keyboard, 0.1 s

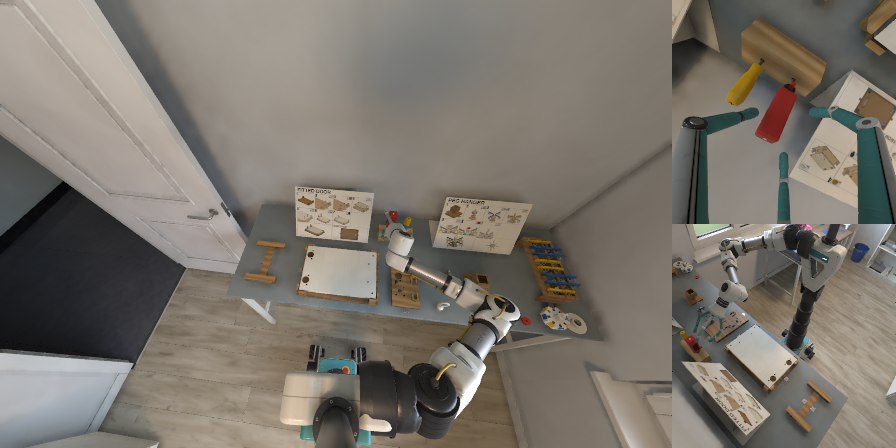R 269 926 645, 9 65 76, -99 0 11, 88, tips 0 -50 199, 44 25 199, -44 25 200. Base. Camera 1984, 0 82 57, 100 0 0

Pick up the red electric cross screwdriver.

> d1 f8 w10
